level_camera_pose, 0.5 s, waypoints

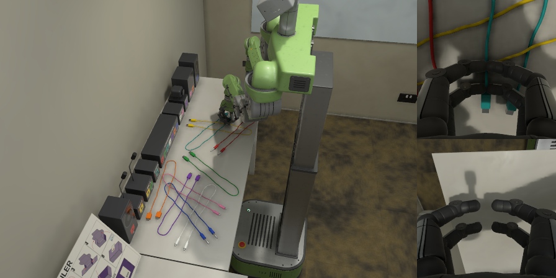R 205 1325 1866, 0 100 0, -23 0 -97, 14, tips 18 -15 131, 18 15 130, -18 15 130, -18 -15 131. L 50 1393 1567, -10 98 -14, -80 1 60, 0, tips 18 5 132, 18 -6 132, -18 -8 130, -18 8 129. Base. Camera 2249, -3 70 72, 100 4 0
R551831716500600500477500403014t500500500i500500500m500500500r500500500 L512848642490598486420501560000t500500500i500500500m500500500r500500500 B500500500

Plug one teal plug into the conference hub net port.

Ri500500501 L512843642490598486420501560000t500482485i500528476m500524482r500476482
